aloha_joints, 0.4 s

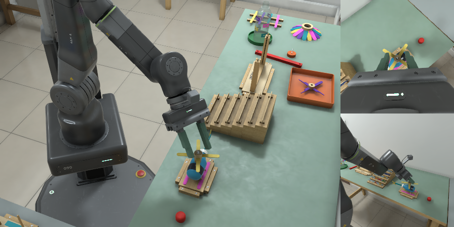R joints -56 14 119 -60 26 -92, 402 293 919, 60 20 -78, 32 -95 0, 44. Torso joints 327. Camera 1051 50 1685, -71 18 -68, 25 97 0
[-0.970, 0.246, 2.083, -1.044, 0.453, -1.612, 0.40, 0.327]

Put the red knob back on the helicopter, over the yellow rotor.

[-0.881, 0.246, 1.831, -0.411, 0.694, -2.277, 0.40, 0.327]
